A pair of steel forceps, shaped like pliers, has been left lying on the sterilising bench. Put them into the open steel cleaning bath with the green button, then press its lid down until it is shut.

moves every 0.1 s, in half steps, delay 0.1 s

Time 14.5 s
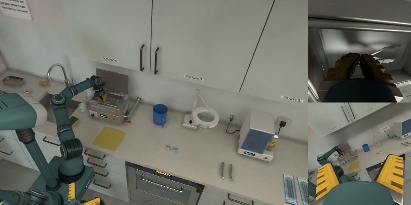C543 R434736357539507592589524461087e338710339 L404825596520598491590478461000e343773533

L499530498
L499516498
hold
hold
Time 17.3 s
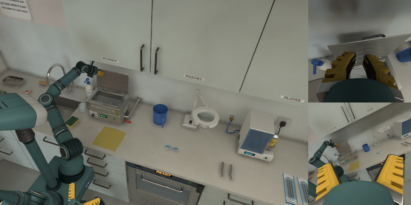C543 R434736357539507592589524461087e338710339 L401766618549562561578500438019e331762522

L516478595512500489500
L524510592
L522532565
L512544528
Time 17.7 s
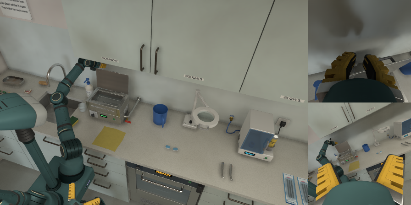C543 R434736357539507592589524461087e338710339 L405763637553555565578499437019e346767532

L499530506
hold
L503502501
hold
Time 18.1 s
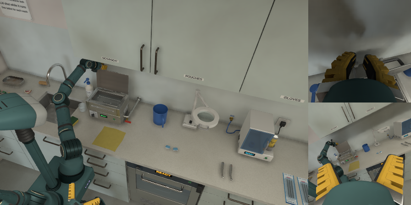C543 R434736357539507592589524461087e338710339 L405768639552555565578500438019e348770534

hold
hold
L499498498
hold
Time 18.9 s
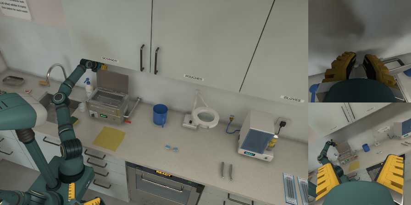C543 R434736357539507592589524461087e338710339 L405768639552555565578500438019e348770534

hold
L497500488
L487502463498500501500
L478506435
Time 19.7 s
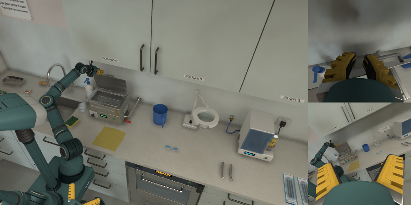C543 R434736356539507592589524461087e338710339 L399769620551557565579500438019e331767524

L469556415493502504500
L471562421495500506500e441508441
L468568428495500506500e447504439
L467572438495502503500e458492442
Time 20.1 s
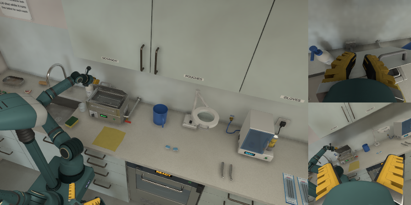C543 R434736357539507592589524461087e338710339 L393780602549561563579500438019e316767510

L470578445495502503500e468482446
L476580454493500504500e477480455
L483576464493500504500e485492471
L490570475495500503500e492498484
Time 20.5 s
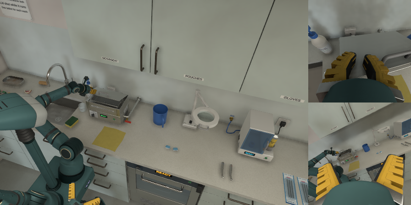C543 R434736357539507592589524461087e338710339 L387796591547564560579500438019e309764499

L493562483497502502500e502488492
L496546491497502502500e507478496
L497538492497500502500e506490501
L499526496
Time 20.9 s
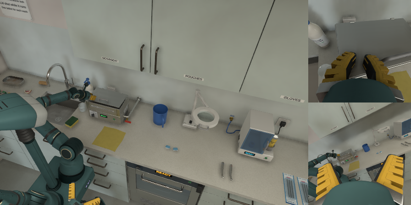C543 R434736357539507592589524461087e338710339 L386808588547566558578500438019e308761496

hold
L500504500
hold
hold
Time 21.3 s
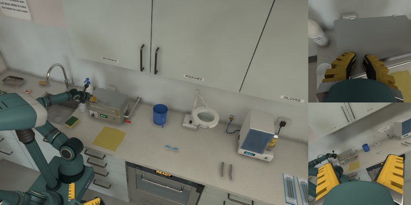C543 R434736357539507592589524461087e338710339 L385810588546567558578500438019e309761496

L485478488498500501540
L471452479498500501540
L463434470500500500540
L463430467498500501540
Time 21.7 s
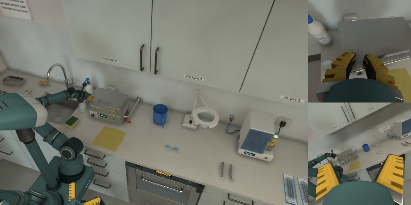C543 R434736357539507592589524461087e338710339 L380802584546567558579500438037e306759490

L466430468497500502540e482494456
L468434471495500503528
L473446475495500503500
L480460482495502503500
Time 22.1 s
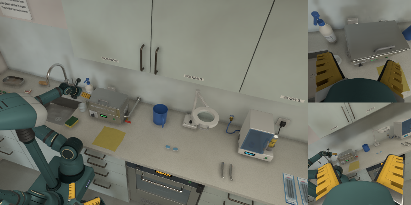C543 R434736357539507592589524461087e338710339 L374789578544569557579500438087e303758483

L492478491
hold
L498500501
hold
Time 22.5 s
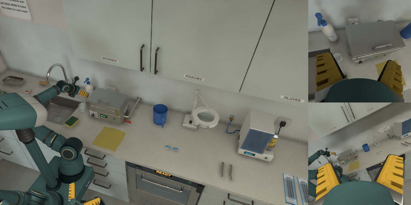C543 R434736357539507592589524461087e338710339 L373786576544571555578500438087e303757480

hold
hold
hold
hold
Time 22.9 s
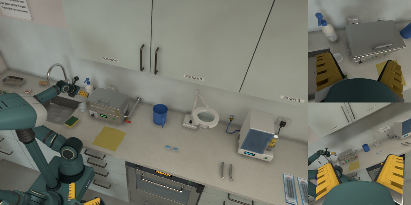C543 R434736357539507592589524461087e338710339 L372786576544571555578500438087e303757480

hold
hold
hold
hold
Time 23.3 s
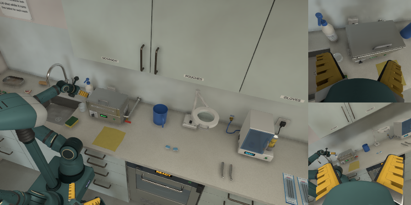C543 R434736357539507592589524461087e338710339 L372786576544571555578500438087e303757480

hold
hold
hold
hold
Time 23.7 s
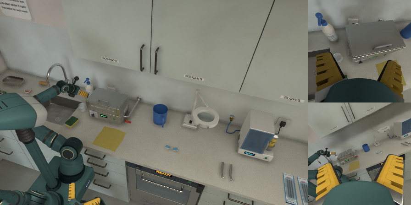C543 R434736357539507592589524461087e338710339 L372786576544571555578500438087e303757480

hold
hold
hold
hold
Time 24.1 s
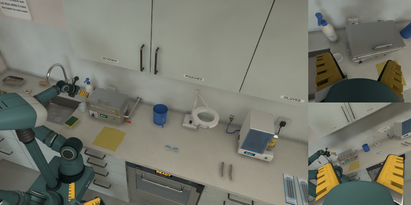C543 R434736357539507592589524461087e338710339 L372786576544571555578500438087e303757480

done
